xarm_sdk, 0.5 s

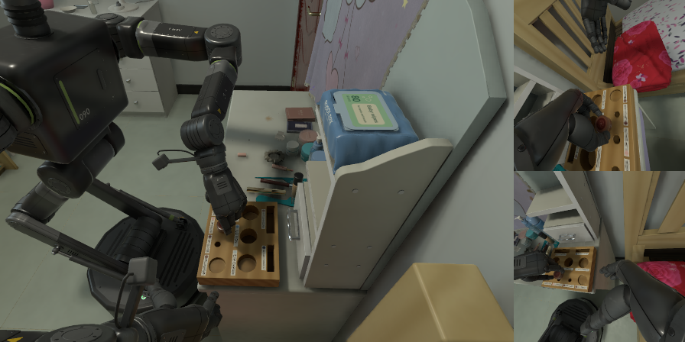R 446 -352 163, -41 67 -62, 87 7 -49, 96, tips 15 -12 123, 21 106 124, 4 106 125, -13 107 122, -28 104 102. L 455 -161 89, 0 1 -100, -64 77 1, 19, tips 15 -22 124, 15 -69 125, 7 -45 64, -10 -42 58, -22 -41 52. Base. Camera 608 -510 639, -14 69 -71, 98 20 0
right.set_servo_cartesian([445.8, -351.5, 162.9, -141.4, -37.7, 68.8])
right.set_gripper_position(850)
right.move_thumb(14.9, -12.0, 123.1)
right.move_index(21.1, 105.6, 124.2)
right.move_middle(4.0, 106.3, 125.3)
right.move_ring(-12.5, 106.7, 121.6)
right.move_little(-28.1, 104.4, 102.2)
left.set_servo_cartesian([455.4, -161.1, 89.3, 179.5, 0.0, -140.3])
left.set_gripper_position(171)
left.move_thumb(15.1, -22.4, 124.3)
left.move_index(15.0, -68.5, 125.2)
left.move_middle(6.6, -44.8, 64.2)
left.move_ring(-9.7, -41.6, 57.9)
left.move_little(-21.5, -40.8, 52.3)
base.move(0.0, 0.0, 0.0)

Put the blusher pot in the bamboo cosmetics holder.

right.set_servo_cartesian([446.4, -351.3, 163.9, -141.5, -37.8, 68.9])
left.set_servo_cartesian([459.0, -241.8, 74.9, 179.9, 0.0, -140.3])
left.set_gripper_position(34)
left.move_thumb(15.5, -28.7, 123.3)
left.move_index(15.5, -61.9, 124.1)
left.move_middle(6.6, -44.9, 64.3)
left.move_ring(-9.8, -41.1, 58.4)
left.move_little(-21.3, -40.8, 52.3)
base.move(-0.1, -0.2, 0.0)
